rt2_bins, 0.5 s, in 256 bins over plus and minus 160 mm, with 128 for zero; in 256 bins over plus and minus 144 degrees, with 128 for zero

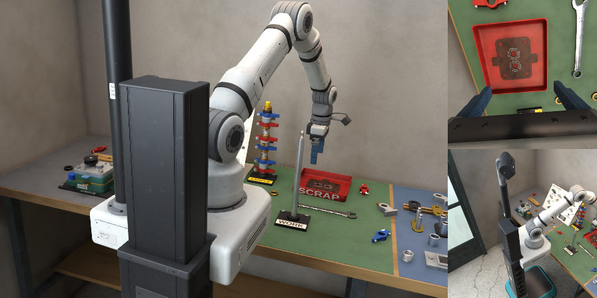R 649 -134 934, 1 0 -100, -100 -1 -1, 110. Base. Camera -738 -374 1459, 86 38 -35, 41 -91 3

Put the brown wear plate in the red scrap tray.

0 123 129 134 128 128 128 0 128 128 128
